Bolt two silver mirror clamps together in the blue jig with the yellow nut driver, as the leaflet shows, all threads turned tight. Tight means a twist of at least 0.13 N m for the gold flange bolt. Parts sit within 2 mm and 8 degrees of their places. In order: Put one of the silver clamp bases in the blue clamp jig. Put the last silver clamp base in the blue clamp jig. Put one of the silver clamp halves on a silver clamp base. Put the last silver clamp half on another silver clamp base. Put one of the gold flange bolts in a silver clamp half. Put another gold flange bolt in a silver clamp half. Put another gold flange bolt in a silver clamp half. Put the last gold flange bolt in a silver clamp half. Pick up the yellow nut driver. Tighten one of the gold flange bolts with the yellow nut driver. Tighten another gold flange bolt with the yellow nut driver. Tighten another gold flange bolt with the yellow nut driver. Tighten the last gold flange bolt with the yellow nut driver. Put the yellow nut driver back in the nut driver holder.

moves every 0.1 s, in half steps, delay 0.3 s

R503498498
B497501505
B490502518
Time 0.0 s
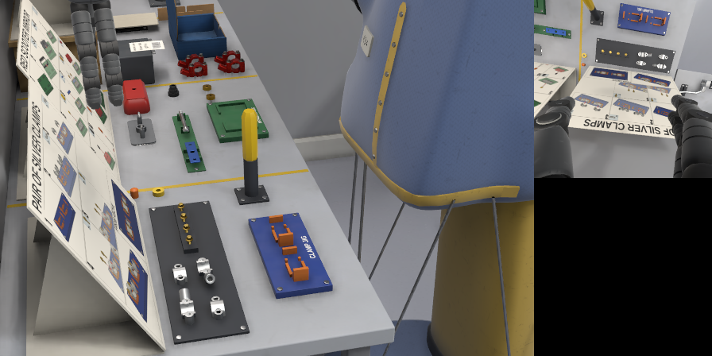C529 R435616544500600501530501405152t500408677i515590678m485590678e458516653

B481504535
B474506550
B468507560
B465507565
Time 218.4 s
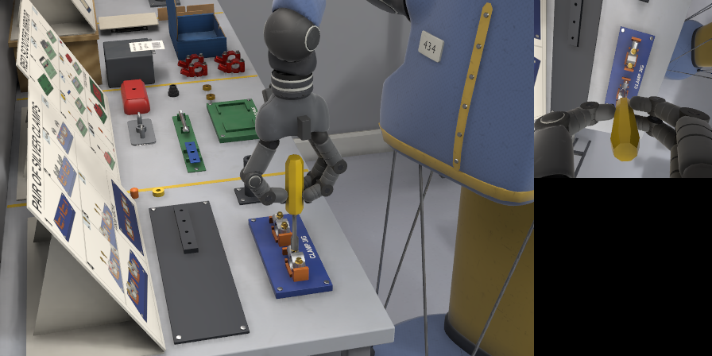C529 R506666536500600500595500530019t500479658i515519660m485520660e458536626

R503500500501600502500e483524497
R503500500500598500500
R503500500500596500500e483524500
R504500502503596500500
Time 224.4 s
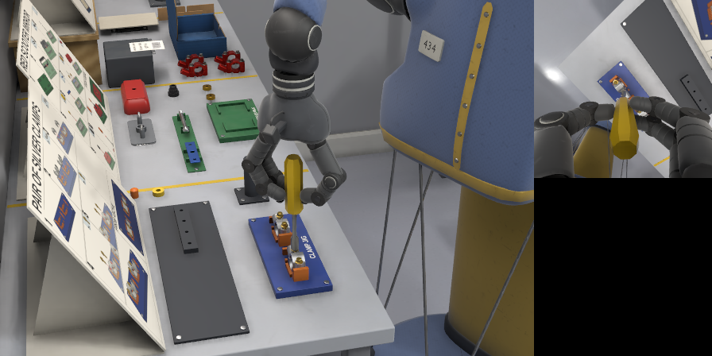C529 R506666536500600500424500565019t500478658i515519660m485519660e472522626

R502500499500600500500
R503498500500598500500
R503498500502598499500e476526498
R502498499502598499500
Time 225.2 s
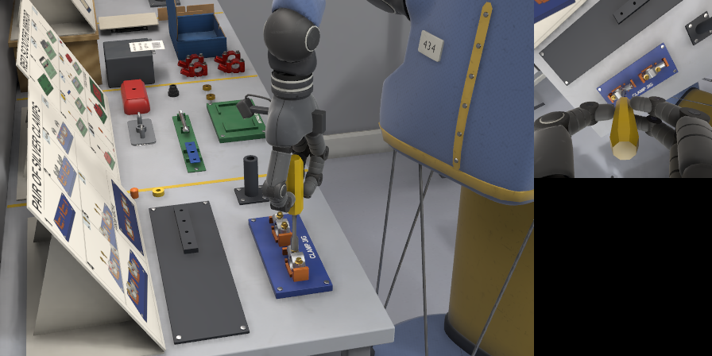C529 R506666536500600500558500581019t500478658i515519660m485519660e462532626

R501500502500600500500e480524500
R503498500502600499500
R503498500502598499500
R503500500501598502500e483524497
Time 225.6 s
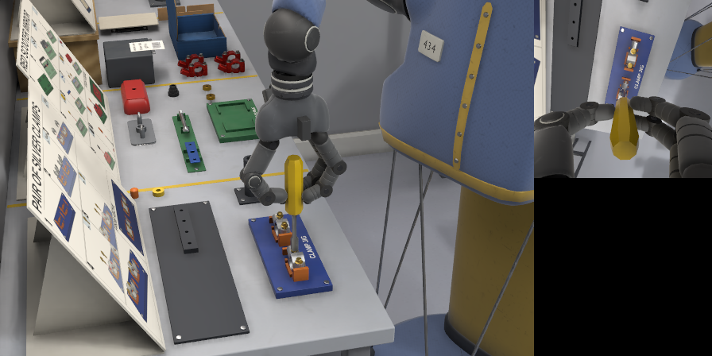C529 R506666536500600500595500530019t500478658i515519660m485519660e458535626

R503500500501600502500
R504498499501600502500e485522496
R503498500502598499500
R503500500502598499500e486522498
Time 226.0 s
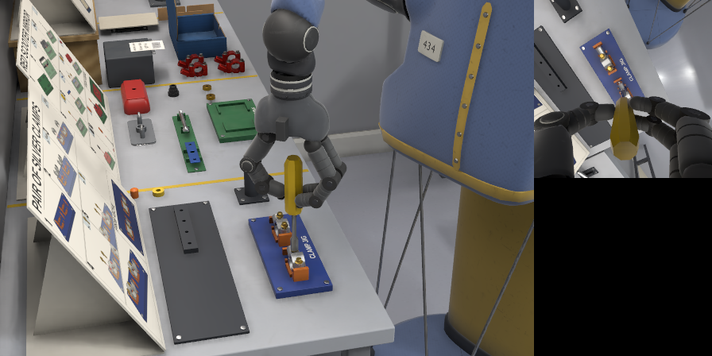C529 R506666536500600500586500449018t500478658i515519660m485519660e454542625

R504500499501596502500
R506498501501596502500
R506500501500594500500e486524498
R503500500502594499500
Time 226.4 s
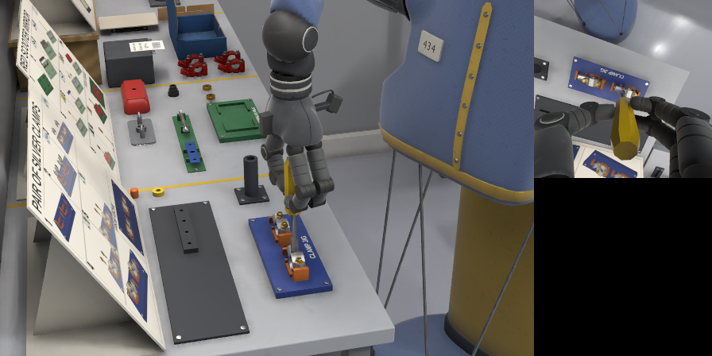C529 R506666536500600500530500405018t500478658i515519660m485519660e451546625

R504498499503574500500
R504498499501536502500
hold
R503498500500500500500
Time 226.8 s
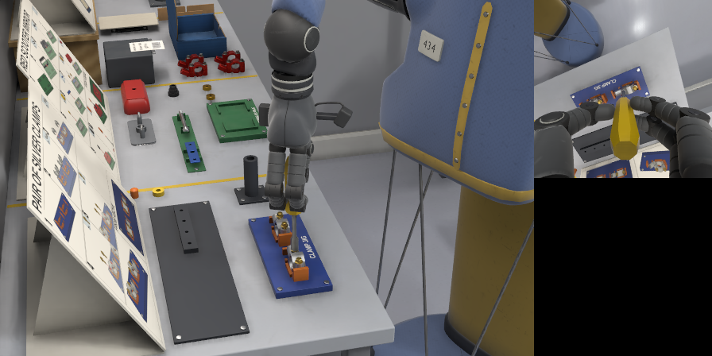C529 R506666536501600500471500404018t500478658i515519660m485519660e449550625

hold
R502500499500498500500t500502499i500498499m500498499
R502500499500494500500t500500499i500499500m500499500
R503498500500488500500t500498500i500502500m500502500e502496503
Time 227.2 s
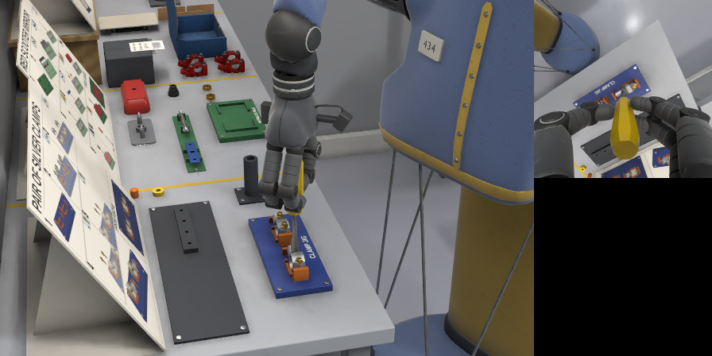C529 R506666536500600500462500407018t500478658i515519660m485519660e448551624

R503498500500482500500t500497500i500503500m500503500
R503498500500462500500t500496500i500505500m500505500
R502498499500432500500m500504500e506488501
R502498499500412500500i500504500m500504500
